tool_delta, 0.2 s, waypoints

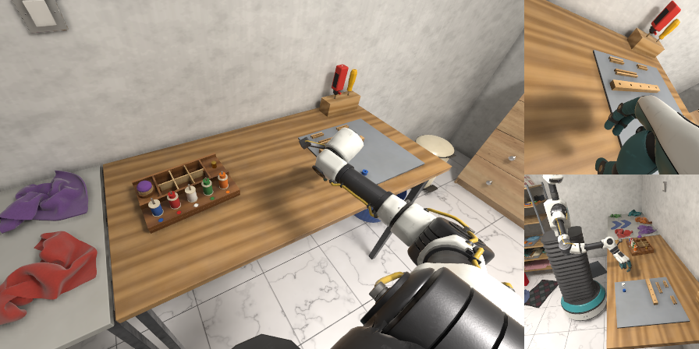R 229 586 617, 0 100 0, 23 0 97, 40, tips 15 19 124, 24 74 126, 6 74 126, -10 40 66, -22 39 60. Base. Head -37 43. Camera 1453, 1 70 71, 100 -2 0

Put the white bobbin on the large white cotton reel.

R449527511500500520501t500500501i500500500m500500500r500500500l500500500 B500500500 E501500
